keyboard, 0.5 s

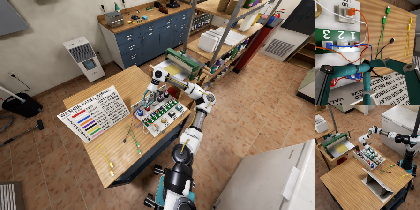R -95 733 473, -37 80 -47, -87 -47 -12, 5, tips 0 -2 197, 12 5 199, -12 5 199. Base. Head -71 56. Camera 902, 0 83 56, 100 0 0

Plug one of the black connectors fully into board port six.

> d110 f20 w57 i12 q14 j10 x2
